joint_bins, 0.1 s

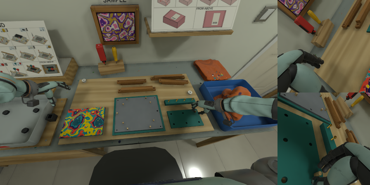R joints 37 100 -74 119 112 -14 -35, 349 -365 42, 0 0 -100, 71 71 0, 18, tips 13 24 104, 17 54 105, 4 55 105. L joints 73 104 -85 127 80 -37 43, 424 338 168, 0 0 -100, -94 35 0, 81, tips 13 10 103, 18 -89 104, 3 -90 105. Torso joints 262. Base. Camera 123 -7 579, 58 -6 -81, -8 -100 1

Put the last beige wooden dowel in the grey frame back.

128 128 128 128 128 128 128 57 128 128 128 128 128 128 128 128 128 128 128 128 128 128 128 128 255 128 128 128 128 128 128 128 128 128 128 128 128 128
